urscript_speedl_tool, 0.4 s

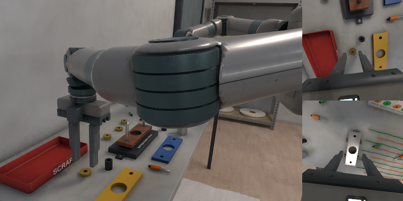R 152 295 1119, 1 100 0, 28 -1 96, 72. L -159 347 560, 0 100 0, 93 0 -38, 46. Base. Camera 1194, 2 29 96, 100 -6 0

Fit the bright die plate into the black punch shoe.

speedl(in_tool([-0.001, 0.000, 0.129, 0.00, 0.00, 0.00]), a=5) # right
rq_move(112) # right
speedl(in_tool([0.091, 0.016, -0.177, 0.00, 0.00, 0.00]), a=5) # left
rq_move(152) # left
set_base([0.000, 0.000, 0.000])
